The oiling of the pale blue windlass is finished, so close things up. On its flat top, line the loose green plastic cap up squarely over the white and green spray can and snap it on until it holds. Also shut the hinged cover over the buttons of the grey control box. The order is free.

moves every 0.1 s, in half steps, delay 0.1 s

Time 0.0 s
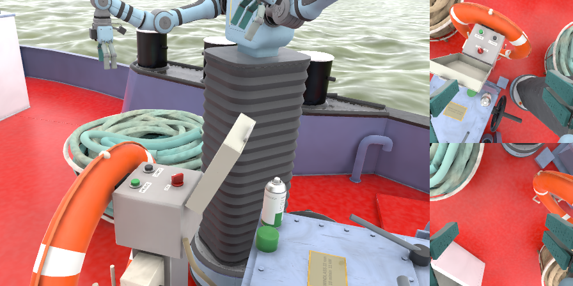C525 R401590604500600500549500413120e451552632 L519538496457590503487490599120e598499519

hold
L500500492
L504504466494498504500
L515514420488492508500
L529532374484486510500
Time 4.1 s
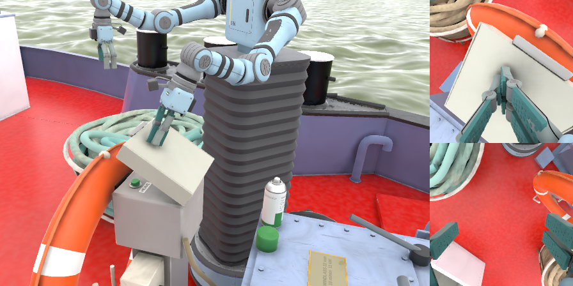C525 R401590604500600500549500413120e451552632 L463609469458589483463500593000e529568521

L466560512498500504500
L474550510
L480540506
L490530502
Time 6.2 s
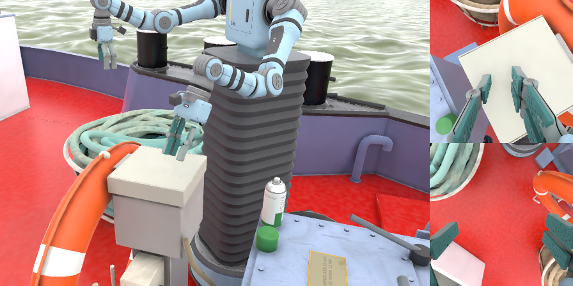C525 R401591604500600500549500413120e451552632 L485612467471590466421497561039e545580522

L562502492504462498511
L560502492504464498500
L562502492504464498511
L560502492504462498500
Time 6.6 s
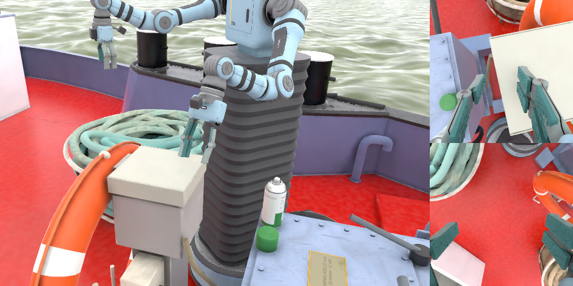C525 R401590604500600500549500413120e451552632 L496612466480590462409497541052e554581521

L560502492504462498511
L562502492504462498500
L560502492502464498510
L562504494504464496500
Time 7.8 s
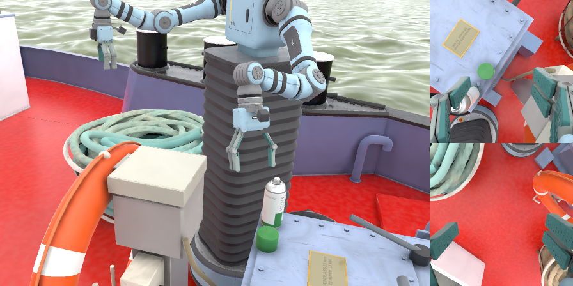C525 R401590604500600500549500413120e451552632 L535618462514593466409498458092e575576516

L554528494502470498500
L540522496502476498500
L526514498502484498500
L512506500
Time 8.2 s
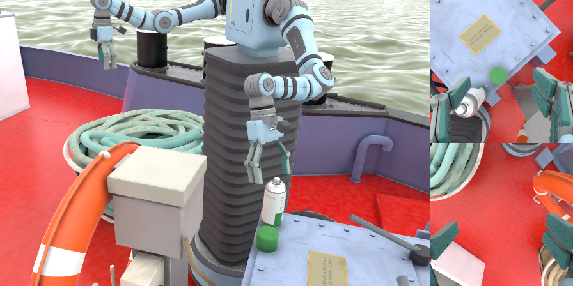C525 R401590604500600500549500413120e451552632 L544623460520593470418500443092e578574516

L504502502500498500500
hold
hold
hold
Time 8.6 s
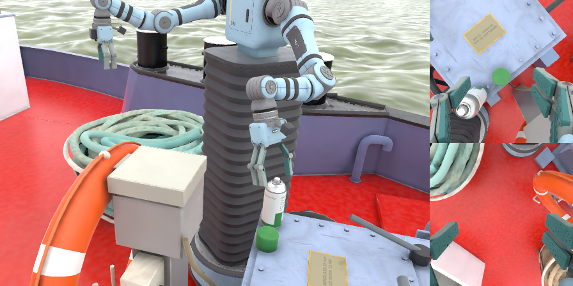C525 R401590604500600500549500413120e451552632 L545623461521593471419500442092e579574516

R500506500e500508500 L500506500e498508500
R500518500e500520500 L500518500e498520500
R500534500e500534500 L500532500e500534500
R500544500e500544500 L500542500e500542500
R500554500e502550500 L500554500e498550502
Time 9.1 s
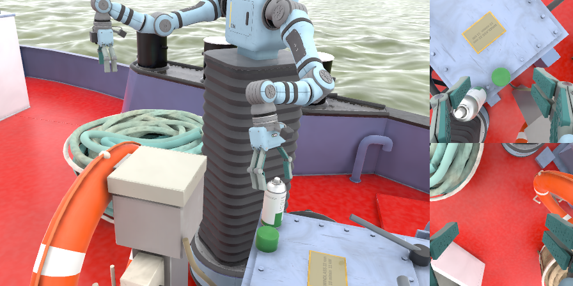C525 R401597604500600500549500413120e451558632 L545630461521593471419500442092e578581516

R500550500e500548500 L500552500e498548502
R500544502e500546500 L500544500e498546500
R500542502e500544500 L500542500e500544500
R500544502e500544500 L500544502e500544500
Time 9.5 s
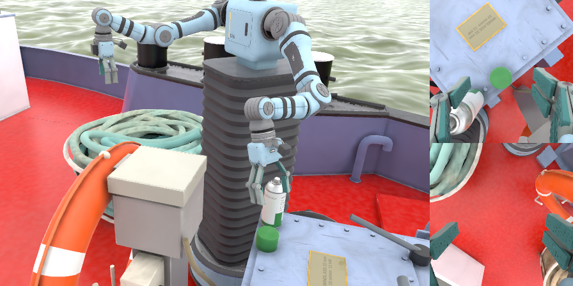C525 R401606604500600500549500413120e451568633 L545639460521593471419500442092e578591517

R500542500e500542500 L500540502e500542500
R500538500e500542500 L500538500e500540498
R500540500e500544500 L502540500e500542498
R500542500e500544500 L502542500e500544500
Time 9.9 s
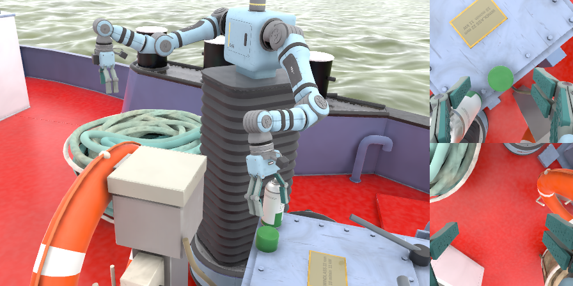C525 R401617604500600500549500413120e451577632 L545650461521593471419500442092e578600517

R502546500e500546500 L500544500e500546500
R502540500e500544500 L500540500e500544500
R500530500e498536500 L500530500e502536496
R500514500 L500514500e502522498
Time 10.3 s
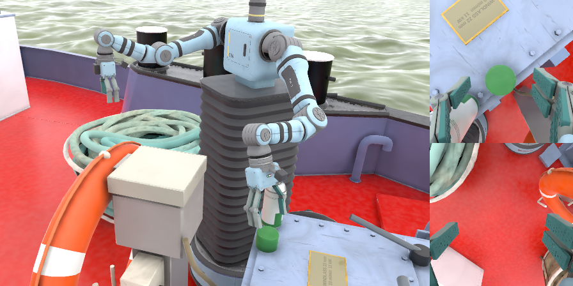C525 R401625604500600500549500413120e451586632 L545657461521593471419500442093e579609516

R500504502
hold
hold
L500502502
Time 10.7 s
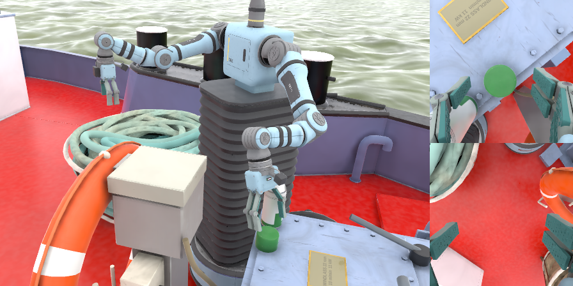C525 R401625604500600500549500413120e450587632 L545658460521593471419500442092e579610516

L500502502500500500497
L502514500
L502532500500500500495
L504552500
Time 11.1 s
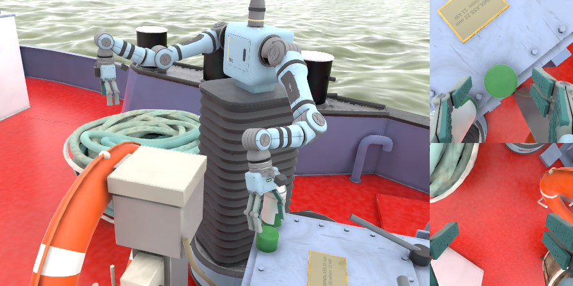C525 R401625604500600500549500413120e450587632 L545663460521593471419500442087e578611517

L504564498
L502562500
L500544500
L500526500
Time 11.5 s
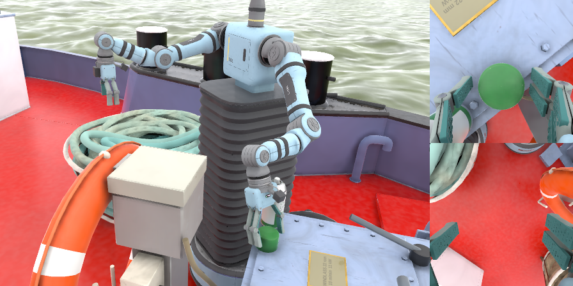C525 R401626604500600500549500413120e450587632 L546674460521593471419500442087e575616520

hold
hold
L500500502500500500460
L500500502500500500460
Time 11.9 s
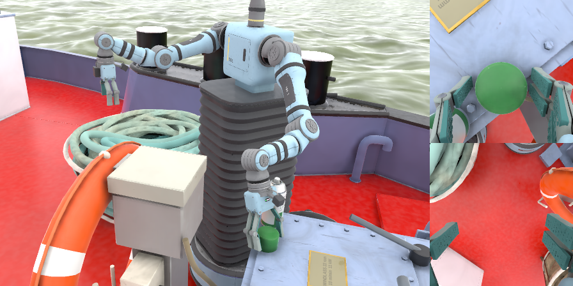C525 R401626604500600500549500413120e450587632 L546675460521593471419500442085e575616521

L500500500500500500460
L502500500500500500465
hold
L500500500
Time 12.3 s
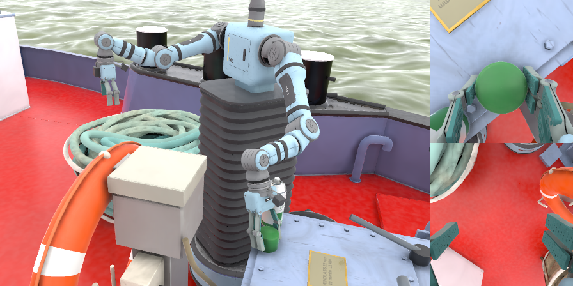C525 R401626604500600500549500413120e450587632 L546675460521593471419500442065e575616521

hold
hold
hold
R500496500 L500496500
R500486500e500484500 L500486500e500484500
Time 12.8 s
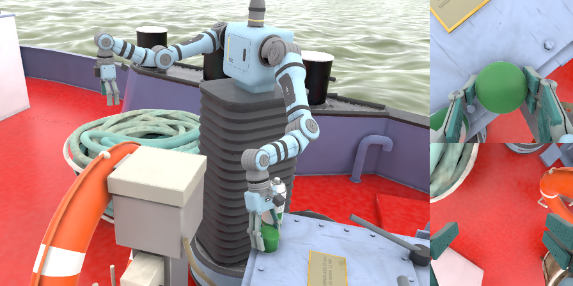C525 R401625604500600500549500413120e450587632 L546674460521593471419500442065e575616520

R500470500e500470500 L500470500e498468502
R500456500e500458500 L500456500e500456500
R502448502e500454500 L502448502e504454498
R500450502e500454500 L502450502e504454498
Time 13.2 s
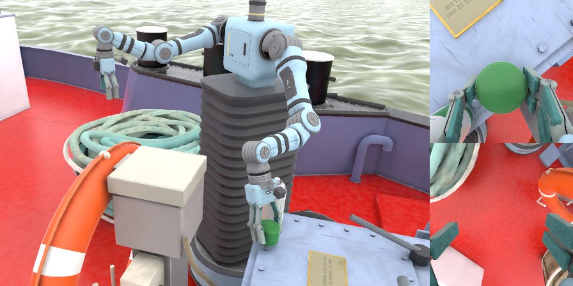C525 R401615604500600500549500413120e450579632 L546664460521593471419500442065e576608520

R500454500e500454500 L500454500e500456500
R500462500e500458500 L500460500e498460500
R500462500e500462500 L500462500e498460500
R500460500e500460500 L500460500e498460502
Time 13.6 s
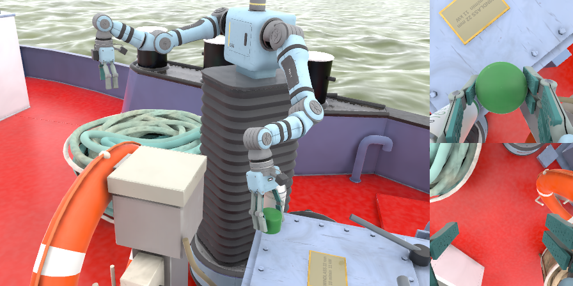C525 R401607604500600500549500413120e450569632 L546656460521593471419500442065e576599520

R500460500e500460500 L500458502e498458502
R502460502e500460500 L500458502e500458502
R502460502e500460500 L500460500e498458502
R500464500e500460500 L500464500e496460502
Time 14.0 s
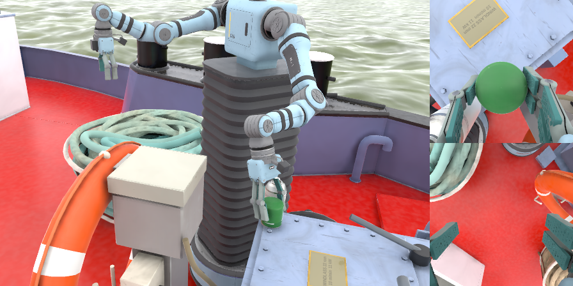C525 R401597604500600500549500413120e450561632 L546646460521593471419500442065e575590520

R500474500e502466500 L500474500e496466504
R500488500 L500488500
hold
hold
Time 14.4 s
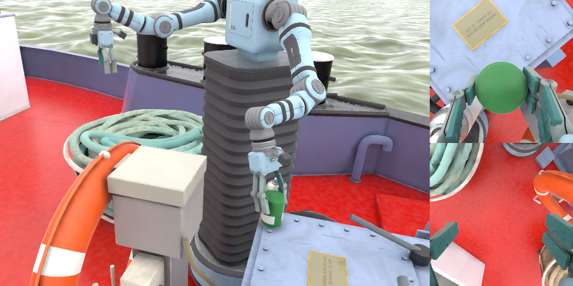C525 R401595604500600500549500413120e451556632 L546644460521593471419500442065e575585521

hold
hold
L500478502
L502456504
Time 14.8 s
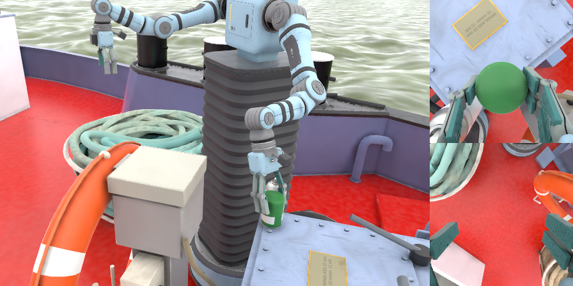C525 R401595604500600500549500413120e451556632 L546642460521593471419500442065e576585520

L506436514
L510428530
L518448558502502500500
L525478582502504500500
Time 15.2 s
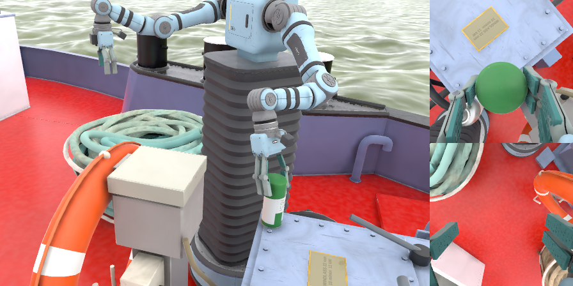C525 R401595604500600500549500413120e451556632 L548629469520593468418498443065e586578518

L527498590504506498500
L525506586506504498500
L520508568506502498500
L512506546
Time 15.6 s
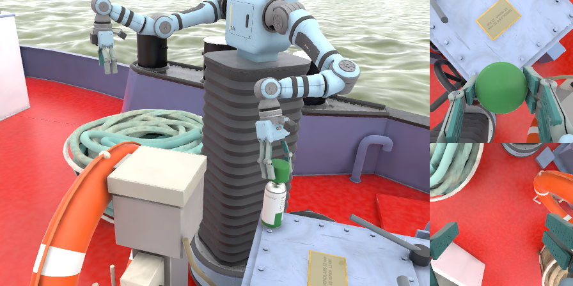C525 R401595604500600500549500413120e451556632 L552630484519593468416499446065e598569518

L506502524504500500500
hold
hold
hold
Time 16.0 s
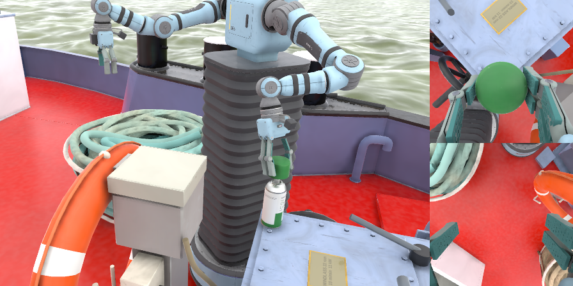C525 R401595604500600500549500413120e451556632 L553631487519593470416500446065e600567517

L502520500
L502540498
L500546500
L498540502
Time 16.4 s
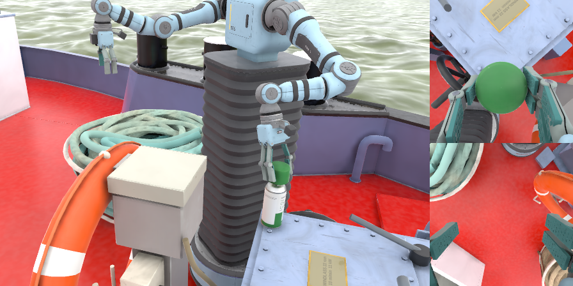C525 R401595604500600500549500413120e451556632 L553637487520594471416501446065e599574522

L500534502
L500526500
L500518500
L500518498
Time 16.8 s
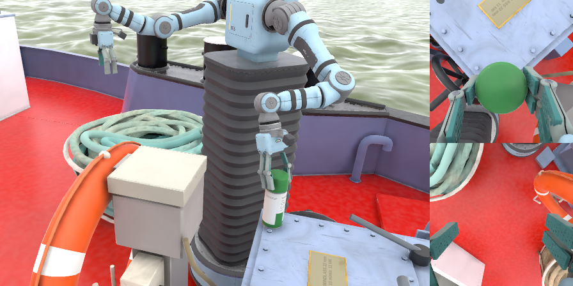C525 R401595605500600500549500413120e451556632 L553642487520593469416500446065e597580525

L500520498
hold
L500510498
L500500500
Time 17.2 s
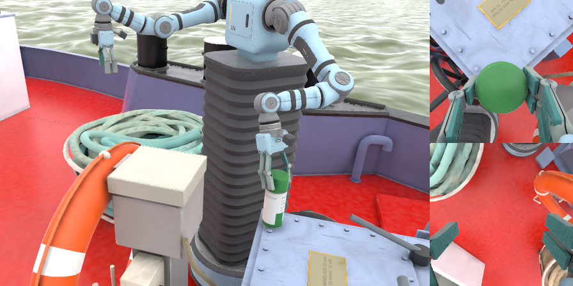C525 R401595605500600500549500413120e451556632 L553642487520593469416499446065e597580525

L500490500
L500484500
L500484502
hold
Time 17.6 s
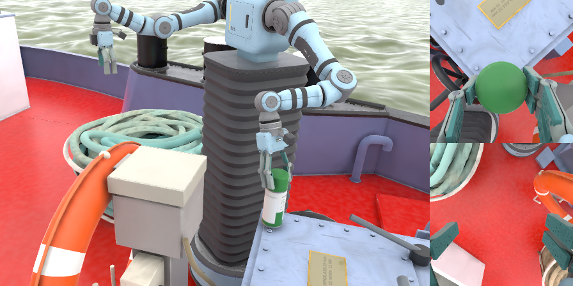C525 R401595604500600500549500413120e451556632 L553640486519593470416500446065e598578524

hold
hold
hold
L500504500
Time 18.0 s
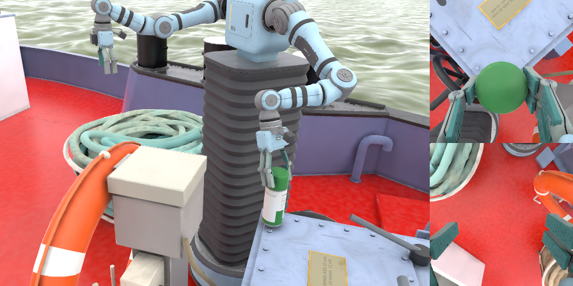C525 R401595604500600500549500413120e451556632 L553640487519593470416500446065e598577523

L500508502
L498508502
L498504502500500500525
hold
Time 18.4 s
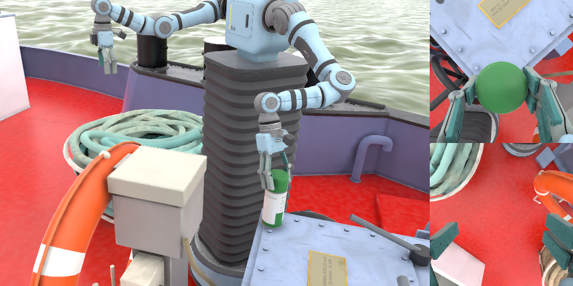C525 R401595604500600500549500413120e451556632 L553642487519593470416500446066e597580525

hold
hold
L502498500
L502480500
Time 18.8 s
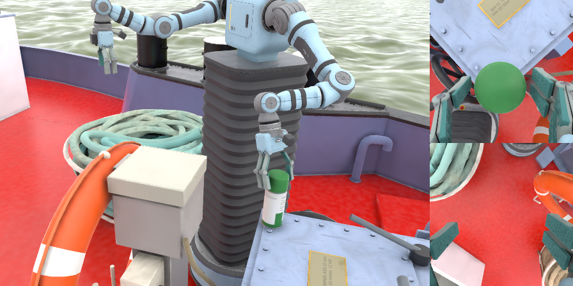C525 R401595604500600500549500413120e451556632 L553642487519593470416500446090e598579525

L500456502500500500507
L494430508
L490412514500500500521
L484410528
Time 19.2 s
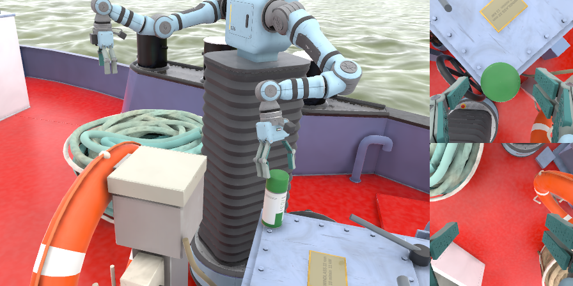C525 R401595604500600500549500413120e451556632 L551626489519593469416499446111e599565517

L478422538502500498516
L480442532
L488462522
L496482512
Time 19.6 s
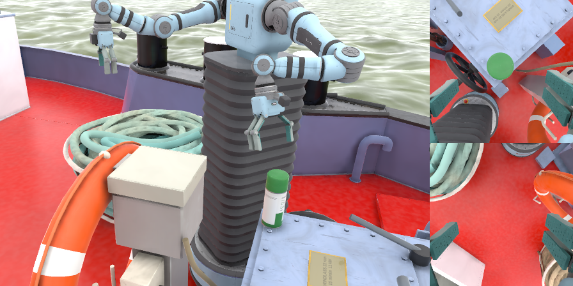C525 R401595604500600500549500413120e451556632 L548615495519593469416500446120e597560513

hold
L500500500
L500500500
hold
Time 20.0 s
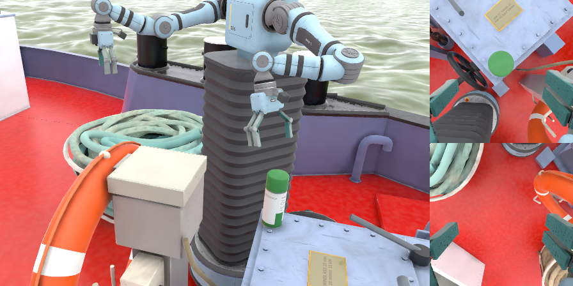C525 R401595604500600500549500413120e451556632 L548615495520593470416500446120e596561513

hold
hold
hold
hold
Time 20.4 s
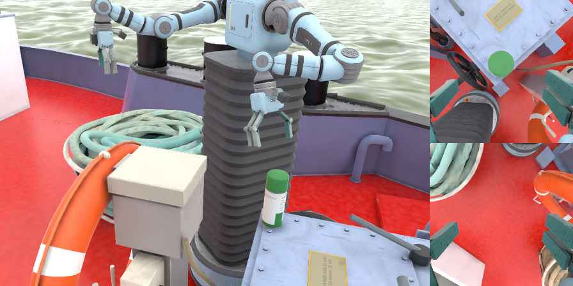C525 R401595604500600500549500413120e451556632 L548615495520593470416500446120e596561513

hold
hold
hold
hold
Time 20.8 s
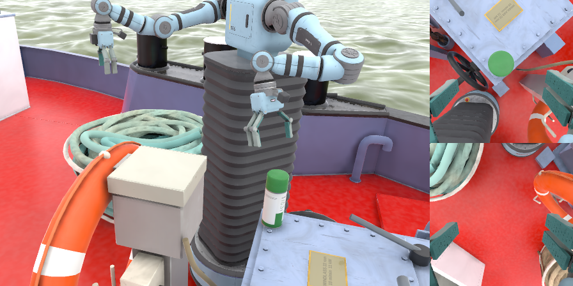C525 R401595604500600500549500413120e451556632 L548615495520593470416500446120e596561513

done
